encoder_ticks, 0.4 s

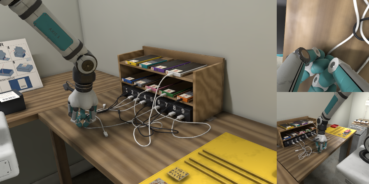R joints -10 10 132 18 44 30, 409 114 15, -11 20 -97, 82 -54 -20, 6, tips 0 -9 146, -21 7 90, 6 8 147, 13 2 114, 8 -7 116. Torso joints 549. Base. Camera 165 -793 459, 45 83 -34, 86 -50 -7
1939,2162,3548,2255,2546,2386,6,0,-9,146,-21,7,90,6,8,147,13,2,114,8,-7,116,549,0,0,2048

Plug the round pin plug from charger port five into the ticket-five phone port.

1961,2112,3614,2255,2537,2362,7,0,-9,146,-20,7,93,6,8,147,10,-12,101,15,4,101,549,0,0,2048
